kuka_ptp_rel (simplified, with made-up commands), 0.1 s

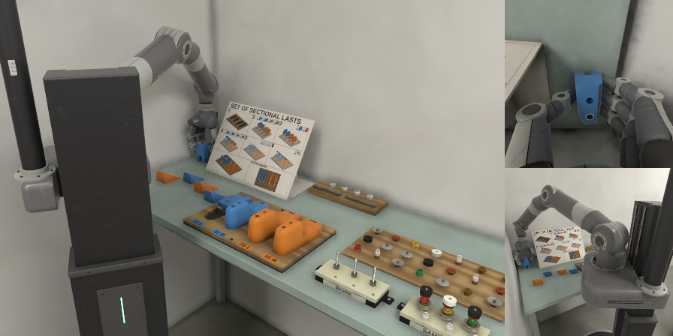R joints 43 64 14 63 -28 62 -78, 642 -406 56, 5 3 -100, 85 52 6, 40, tips 0 -33 175, 30 31 178, 0 30 178, -30 28 178. Torso joints 862. Base. Camera -1132 -25 709, 88 -29 -38, -32 -95 1

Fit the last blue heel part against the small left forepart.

PTP_REL {A1 0.02, A2 -0.28, A3 0.01, A4 0.08, A5 -0.02, A6 0.23, A7 -0.09}
GRIP(24.9)
